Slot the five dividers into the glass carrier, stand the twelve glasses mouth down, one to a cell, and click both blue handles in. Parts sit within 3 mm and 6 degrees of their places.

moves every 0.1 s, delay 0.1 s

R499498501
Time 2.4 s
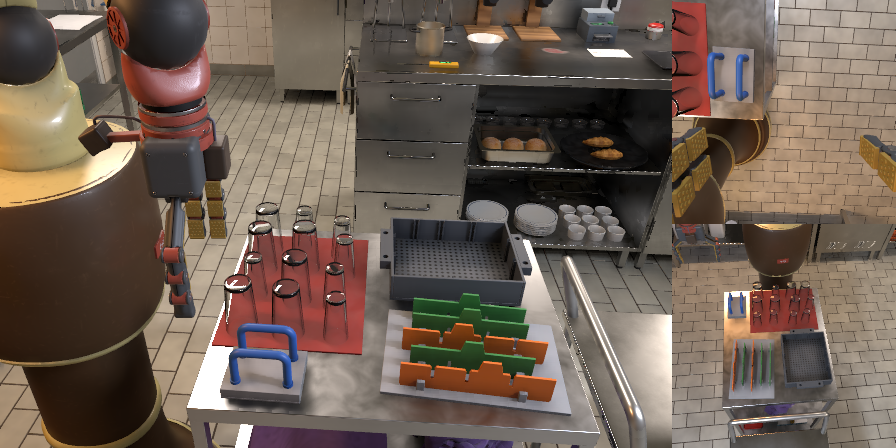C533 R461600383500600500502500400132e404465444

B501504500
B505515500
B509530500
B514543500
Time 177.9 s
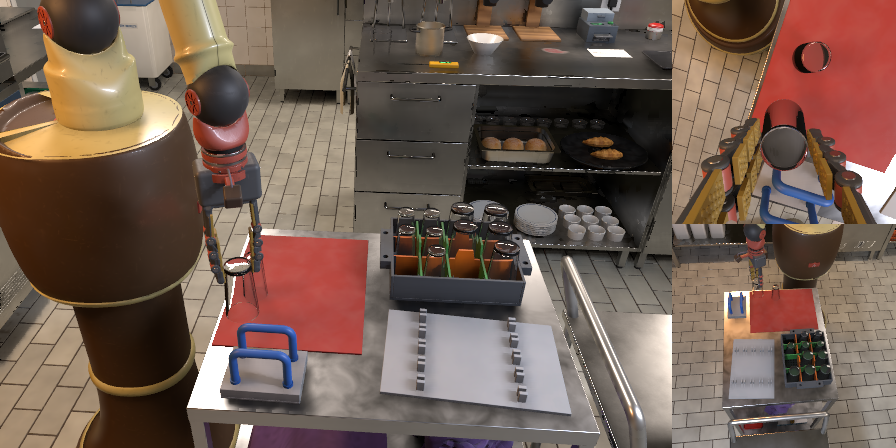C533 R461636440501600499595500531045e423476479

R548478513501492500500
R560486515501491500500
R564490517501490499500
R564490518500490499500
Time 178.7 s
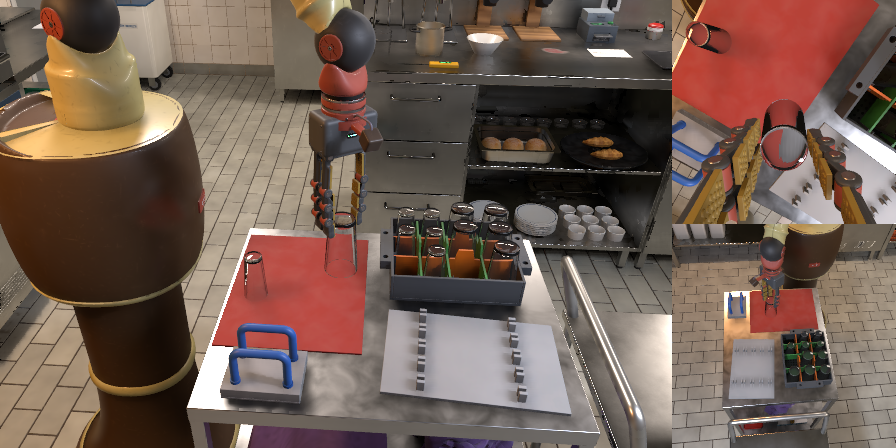C533 R505622452499600500585501552044e440478487

R565489517501490498500
R564489518501490498500
R563490518500490499500
R561491518500491499500
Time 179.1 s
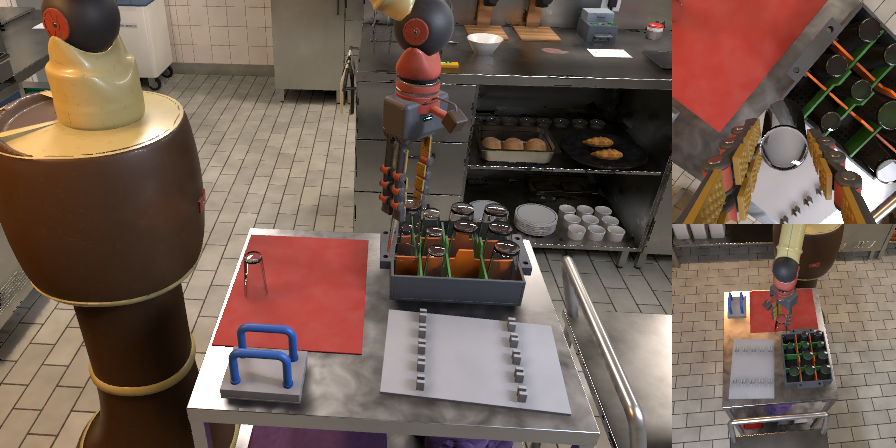C533 R532619459499600500577501564044e454485490

R553497515500492498500
R542505512500493498500
R526514508500495499500
R514518505
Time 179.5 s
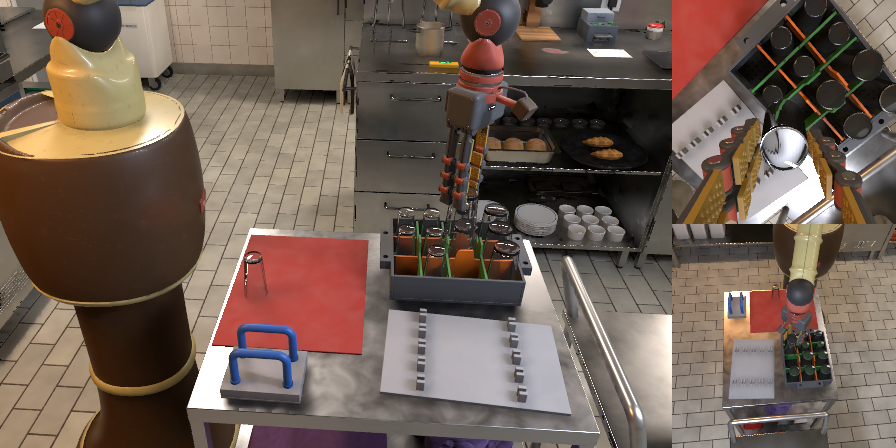C533 R554618465499600500569501573044e467495492

R505516502500499498500
R500511501
R498505500
R498502501
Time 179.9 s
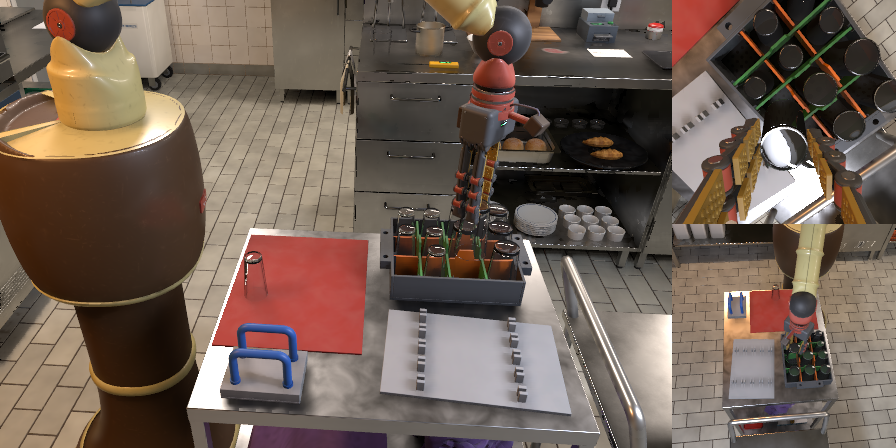C533 R559625466500600500567500574044e471501492

R499500501
hold
hold
hold
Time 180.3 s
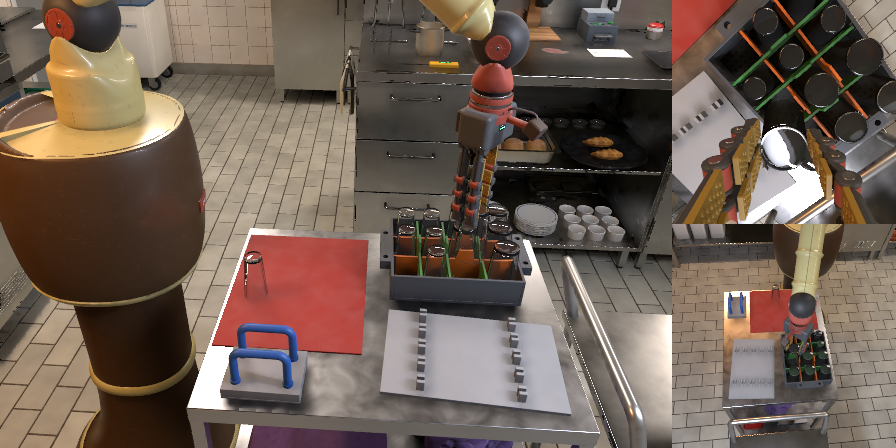C533 R559627466500600500567500574044e471502491

hold
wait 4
R498499501
R497500500
R497502500
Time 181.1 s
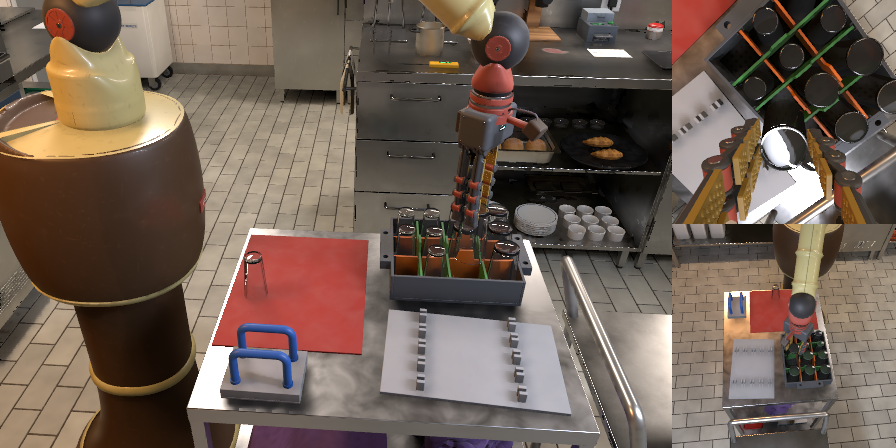C533 R558627466500600500567500574044e471502491

R498504501
R499509502
R499514501
R499517501
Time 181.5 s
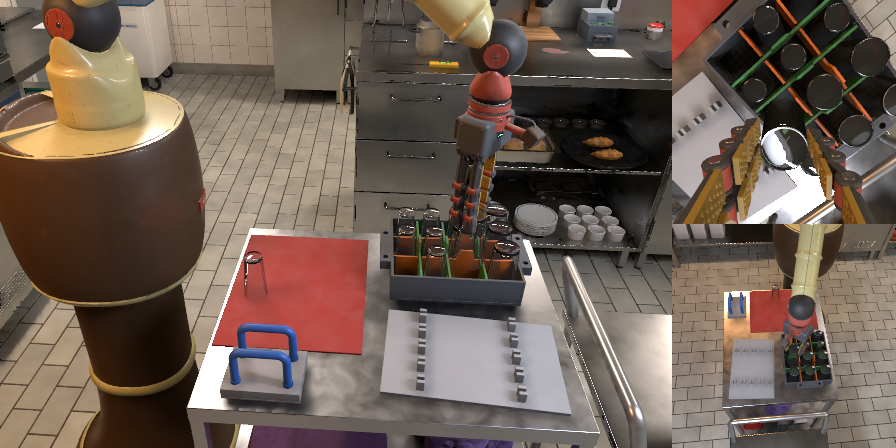C533 R558630466500600500567500574044e472503491

R499518501
R499518501
R499518501
R499517501
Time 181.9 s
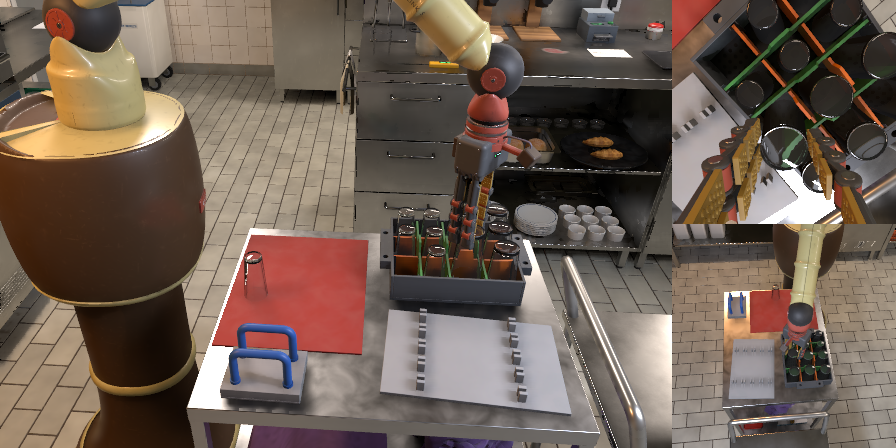C533 R558639466500600500567500574044e474508490

R498517502
R498511501
R498505501
R498500501
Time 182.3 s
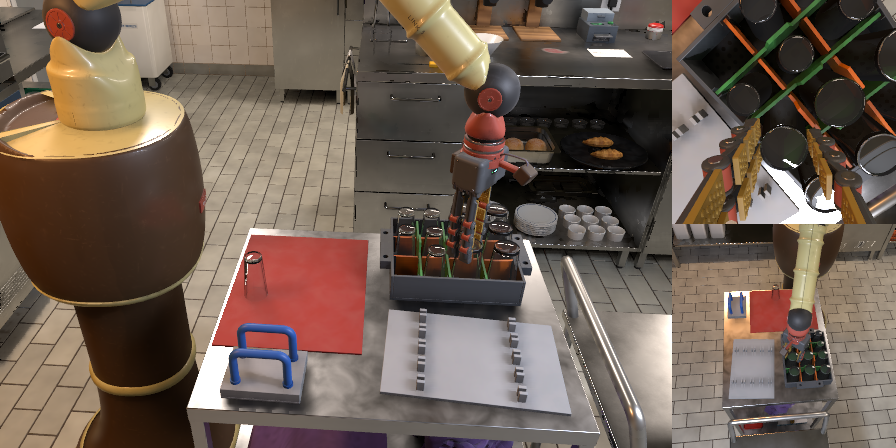C533 R558645466500600500567500574044e476512490

hold
hold
hold
hold
hold
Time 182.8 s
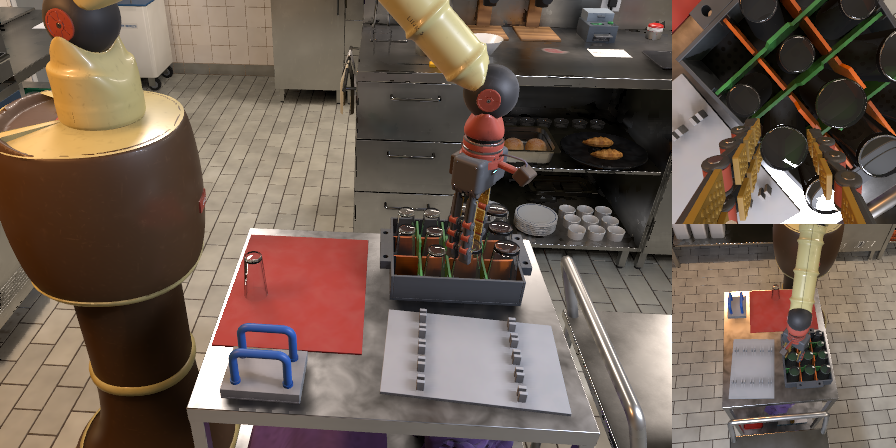C533 R558646466500600500567500574044e476512490

R499499501500500500515
R499498501500500500508
hold
hold
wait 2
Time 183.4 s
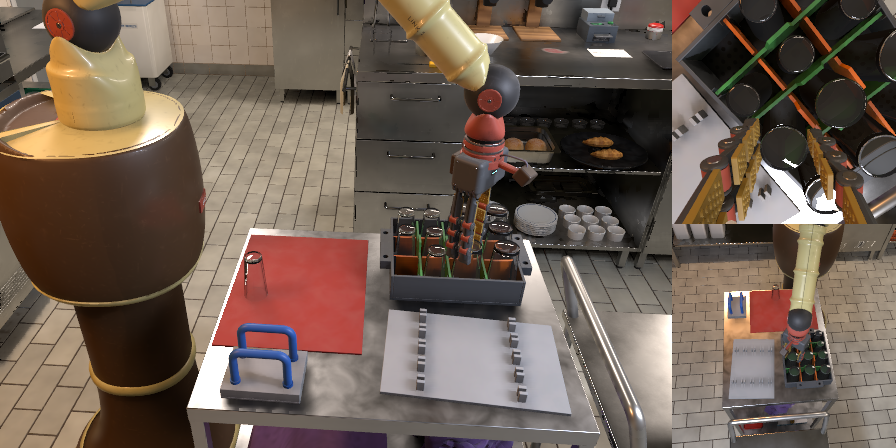C533 R558646466500600500567500574048e477512490

hold
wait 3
R499490501
R497482501
R491471501500501500500
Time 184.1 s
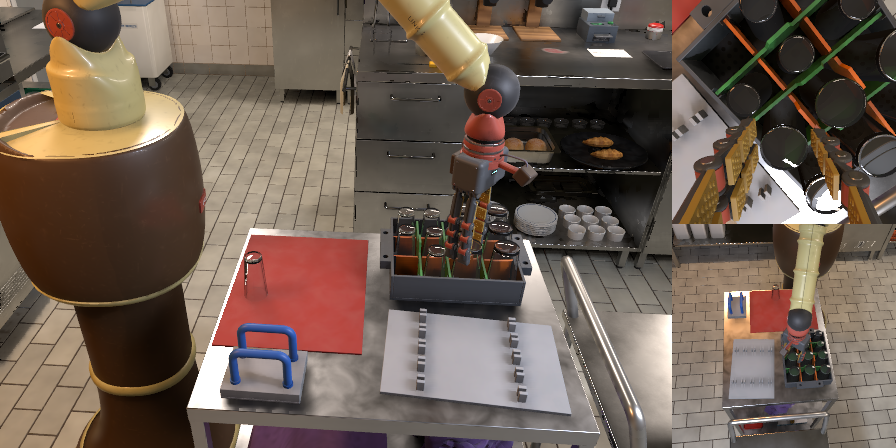C533 R558645466500600500567500574053e476512490

R481469501500502500493
R465476499500504500500
R448489499500506500500
R436499498500507501500
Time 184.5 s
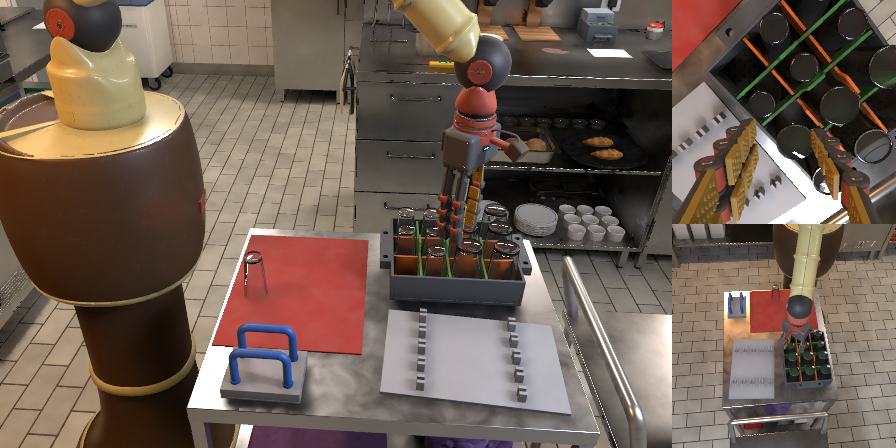C533 R551634465501600500569500572052e469501491

R431501498500508501500
R429503498500508501500
R428503498500509501500
R428504499500509501500
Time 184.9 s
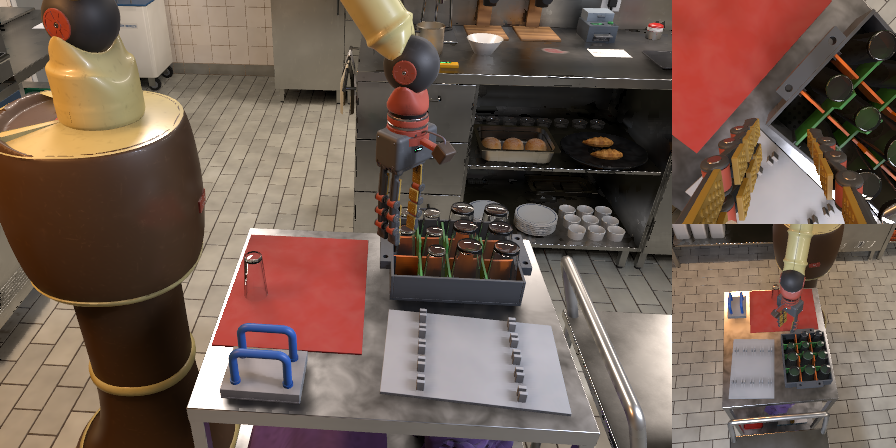C533 R524635464501600500577499564046e455489490

R428504499500508501500
R428503498500508501500
R429503498500508501500
R433503499500508502500
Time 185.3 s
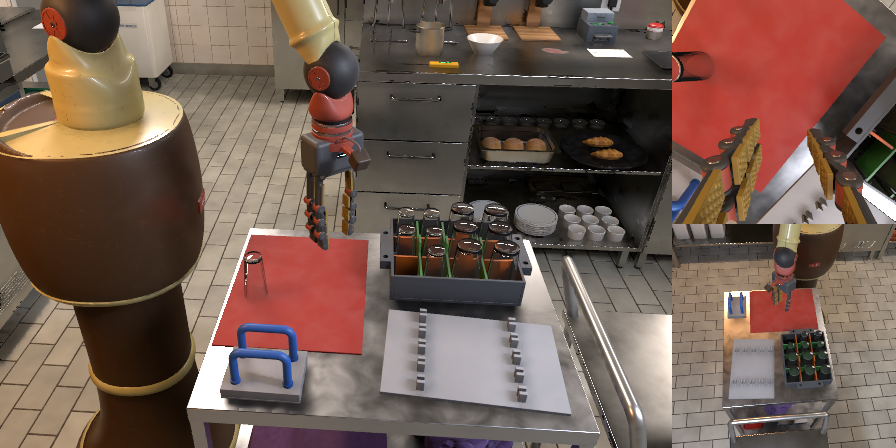C533 R495637463501600500584499554046e441481490

R439502499500507502500
R451502499500505501500
R463501499500504501500
R475500500500503501500
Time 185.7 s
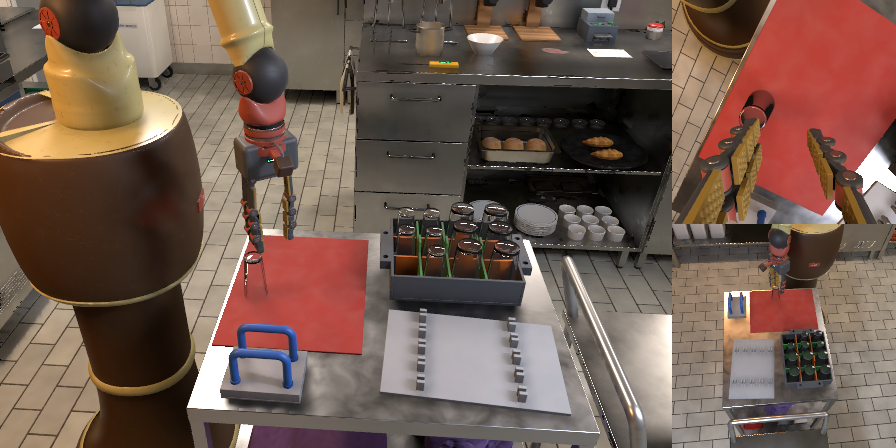C533 R470639463501600500589499546046e429476489

R485499500499502501500
R491499500
R494499500
hold
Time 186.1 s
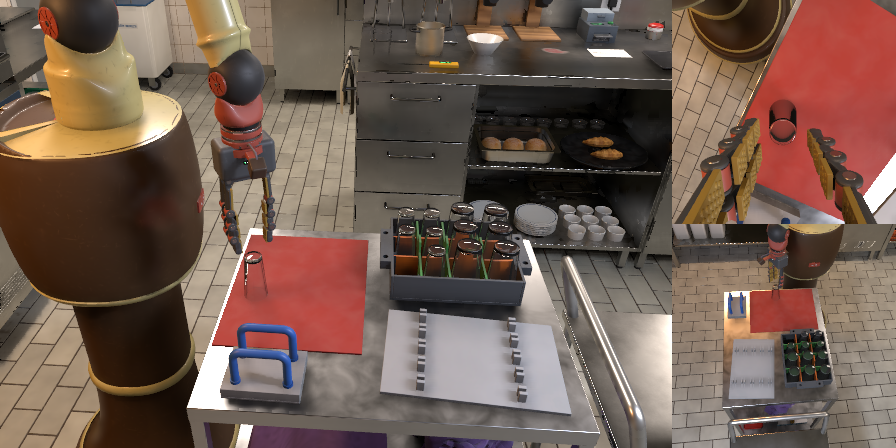C533 R463639462500600500590500543046e426475488

hold
hold
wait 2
R499499501
hold
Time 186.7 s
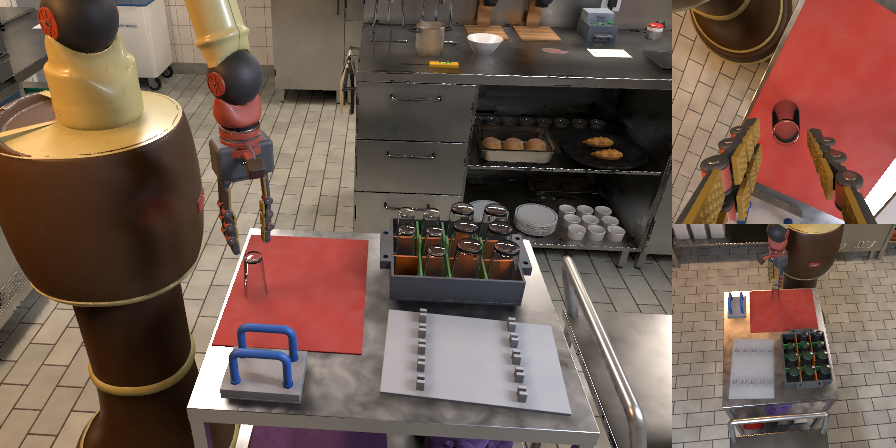C533 R462639462500600500590500543046e426475488

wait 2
R500504501
R501510501
R501517501
R500520501
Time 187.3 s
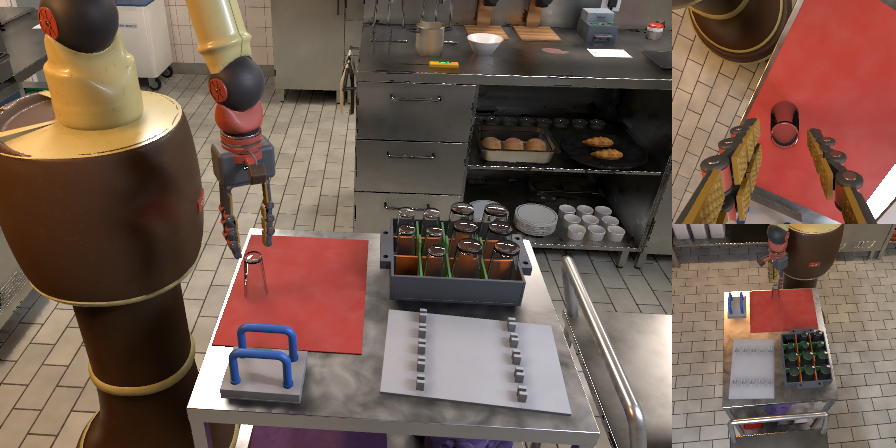C533 R463643462500600500590500543046e427477487

R500517501
R498511501500500500481
R498505501
R498502501
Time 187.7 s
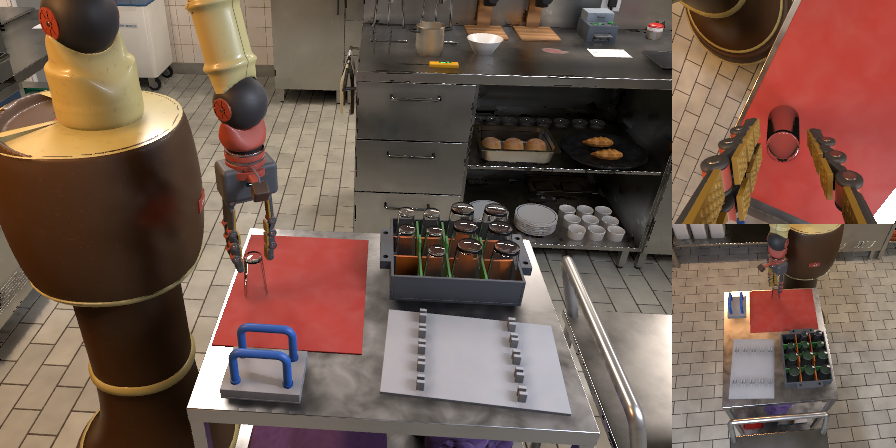C533 R463649462500600500590500543046e432482484

hold
hold
hold
hold
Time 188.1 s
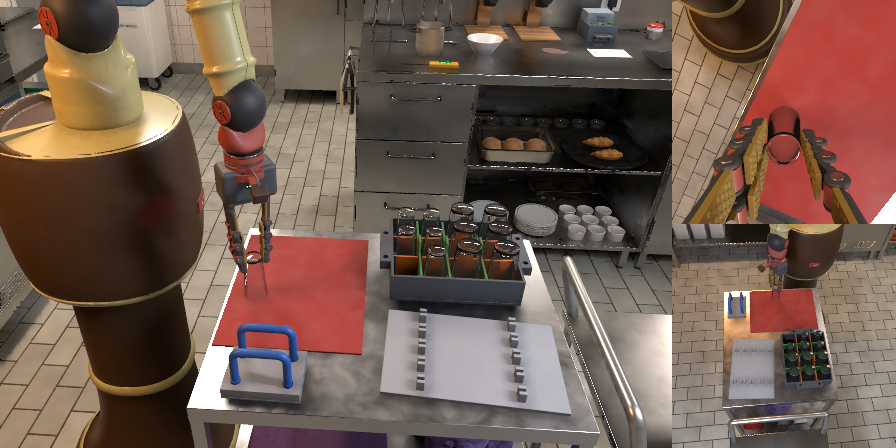C533 R463650462500600500590500543032e433483483

hold
R499498501500500499492
hold
hold
hold
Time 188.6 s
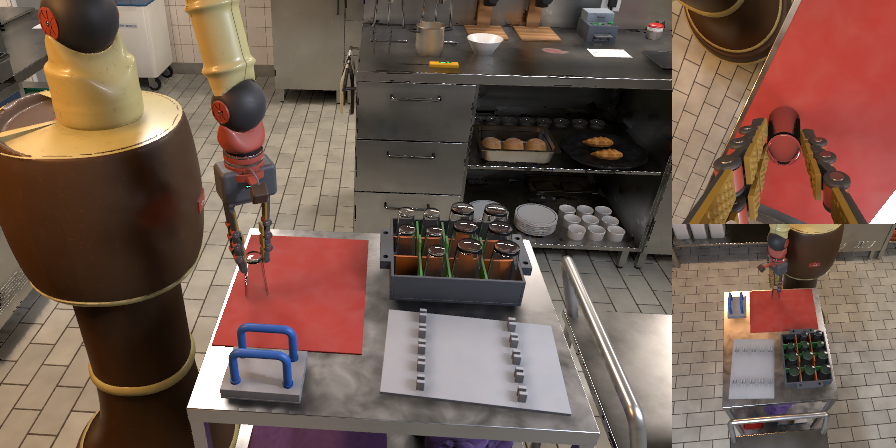C533 R463650462500600500590500543032e433483483

R499491501
R500482501
R502468501500500500504
R505459502
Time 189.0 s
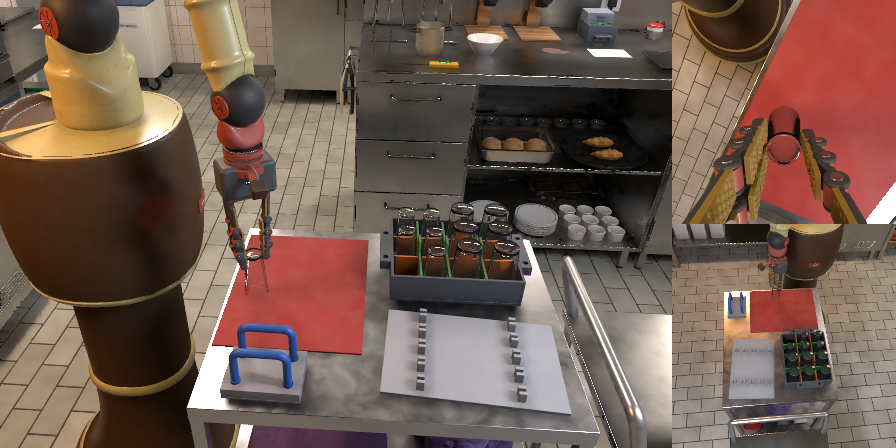C533 R463647462501600500590500543031e431480485

R516460502500498501500
R530470503500496501500
R548484504501495501500
R561493505501493500500
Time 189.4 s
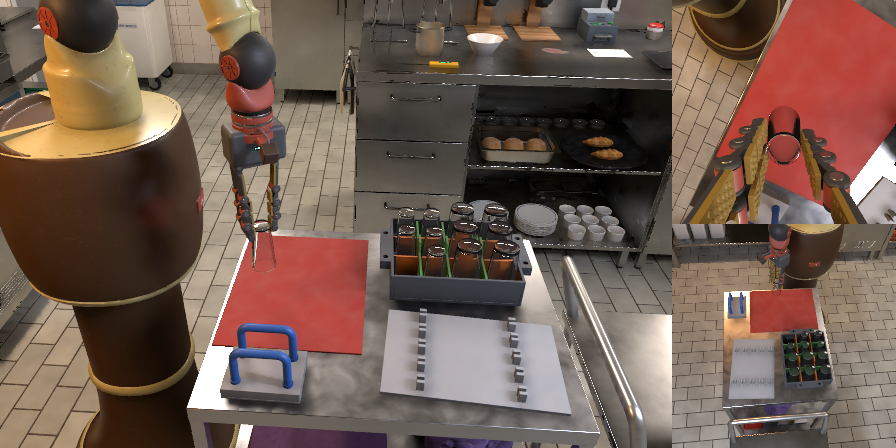C533 R469632463500600499589500545031e426473492

R566497505501493499500
R567497505500493498500
R566496506500493498500
R564496507500492499500
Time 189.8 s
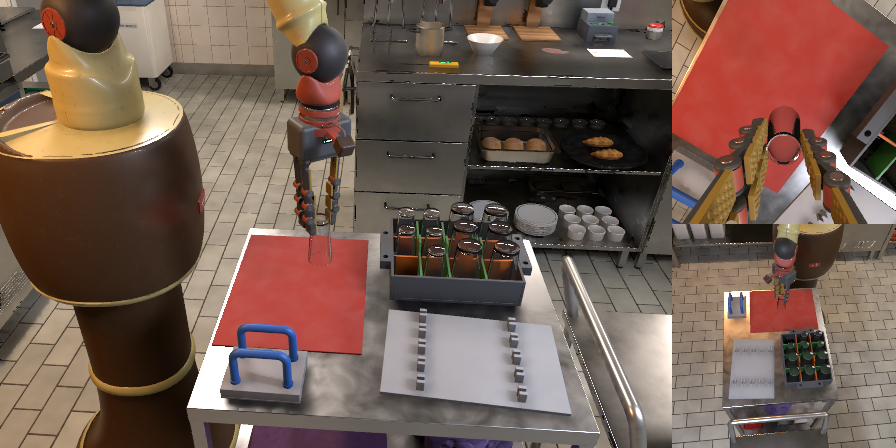C533 R496631465499600500585501553031e439478492

R561496506500493499500
R556498505500494498500
R545499504500495498500
R533500504500496498500
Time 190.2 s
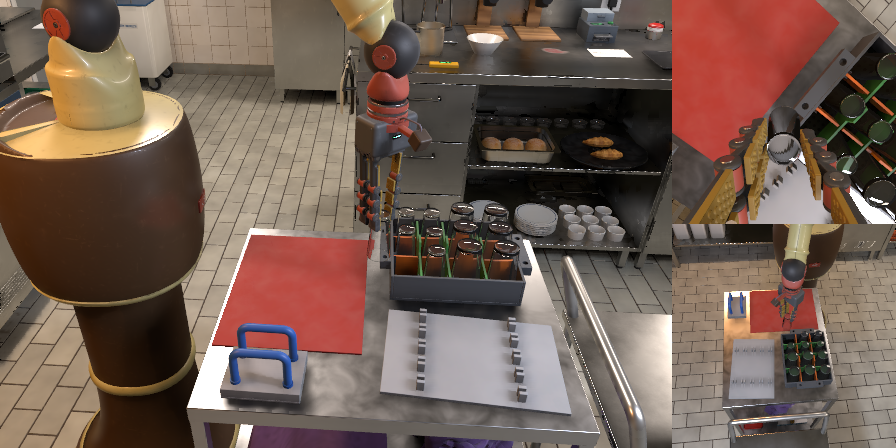C533 R521630467499600500579501561031e452486492

R518503502
R508505501500499499500
R502505501
R501502501
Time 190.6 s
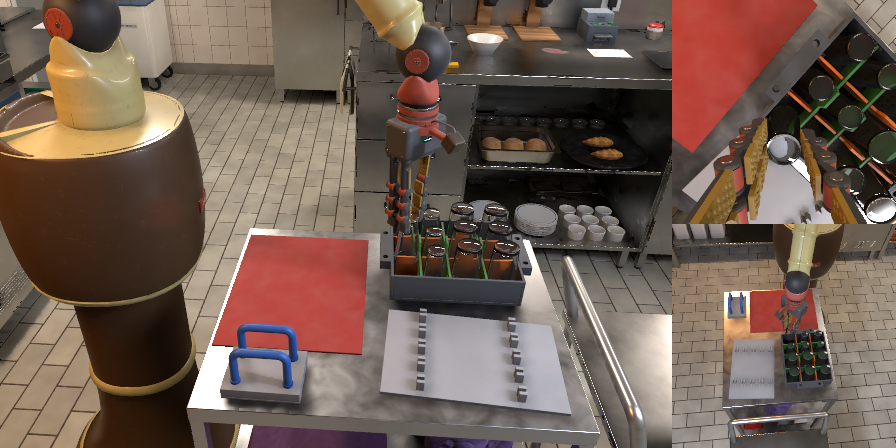C533 R531632468500600500577500564031e458490492

R499501501
hold
hold
R499498501
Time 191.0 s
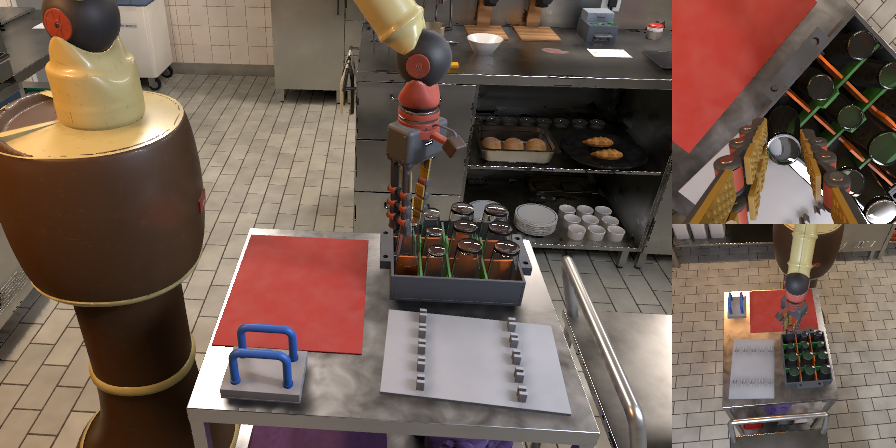C533 R532634468500600500576500564031e459491492

hold
R499499501
R498501501
R498503501
R498505500
R499509500
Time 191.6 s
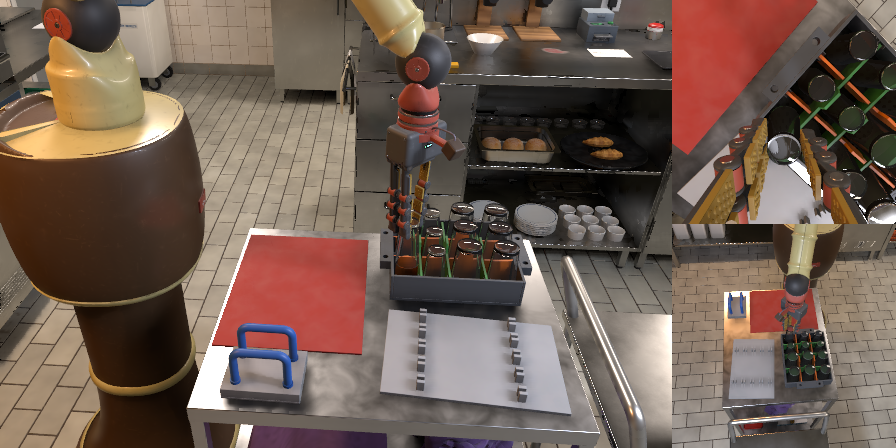C533 R531635468500600500576500564031e459492492

R499514501
R499518501
R499519501
R499518501
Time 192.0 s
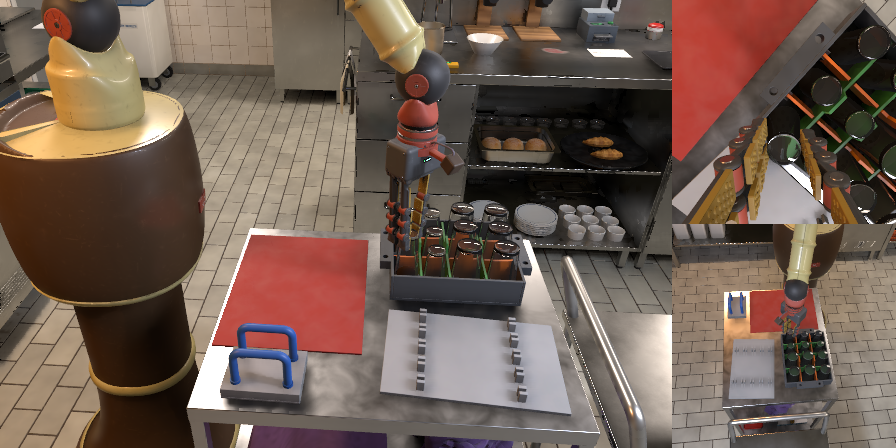C533 R532642467500600500576500564031e462495491

R498516501
R498512501
R499505501
R499500501
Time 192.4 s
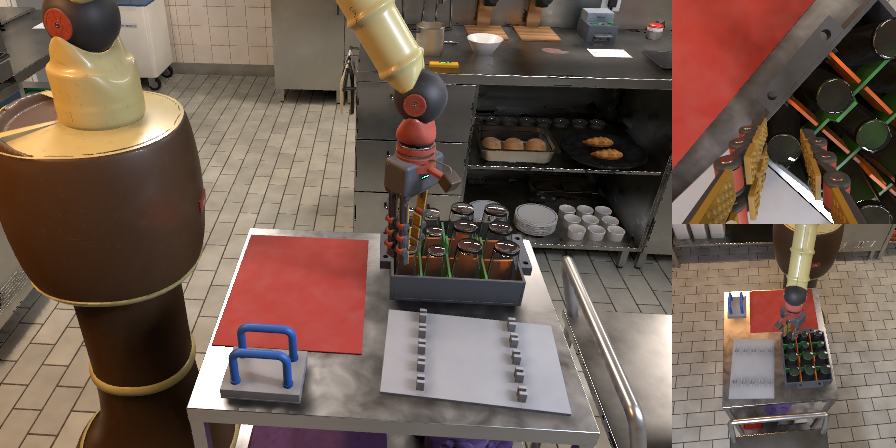C533 R531649467500600500576500564031e465500490

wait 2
R499499501
R499499501500500500515
R499499501500500500508
hold
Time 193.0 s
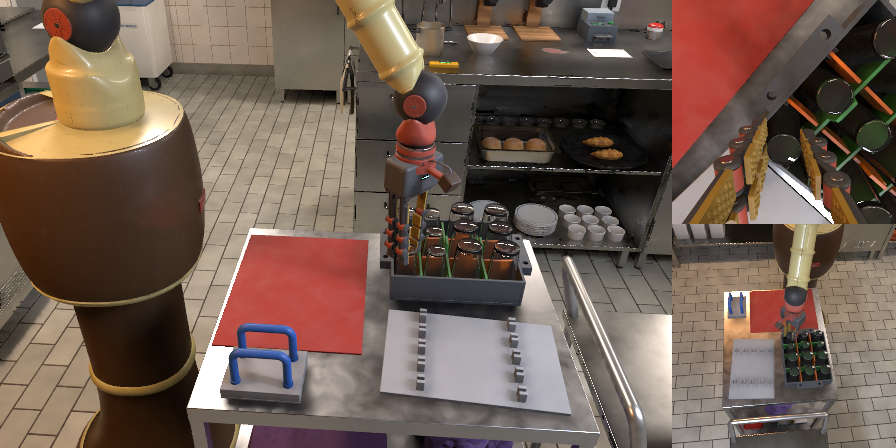C533 R531649468500600500576500564031e465500490

hold
hold
hold
hold
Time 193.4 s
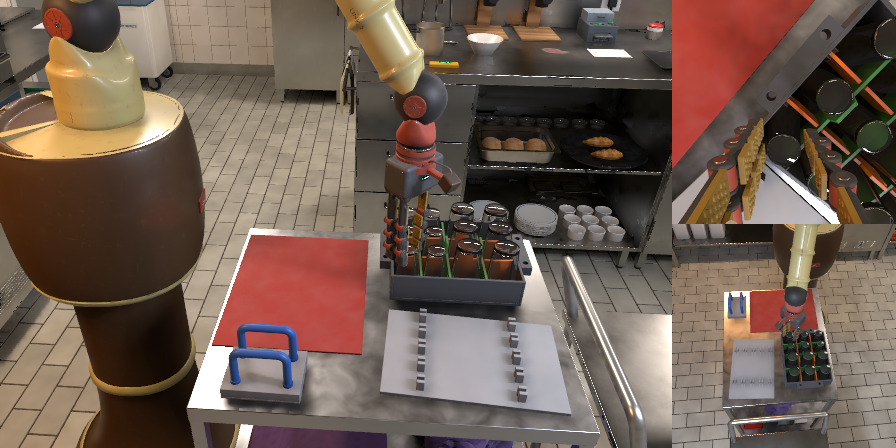C533 R532649468500600500576500564040e465500490

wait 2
R499491501
R499482502
R503471505500505500500
R506466509500513500511
